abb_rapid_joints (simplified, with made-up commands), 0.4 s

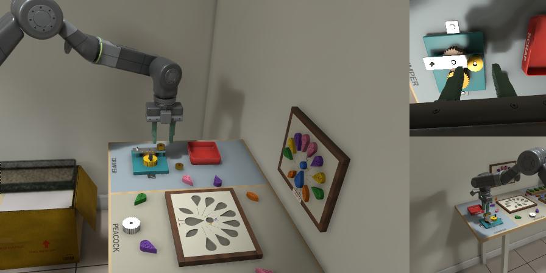R joints -37 60 48 0 72 111, 638 359 80, 0 0 -100, 96 29 0, 42. Torso joints 410. Camera 771 -696 680, 0 88 -48, 99 5 10
MoveAbsJ [-37.4,60.4,48.0,-0.3,71.6,110.9], v10, fine, tool0;
g_MoveTo 42.2;
Set_torso [410.1];

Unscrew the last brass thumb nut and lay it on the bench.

MoveAbsJ [-37.8,60.1,48.6,0.1,71.3,155.6], v20, fine, tool0;
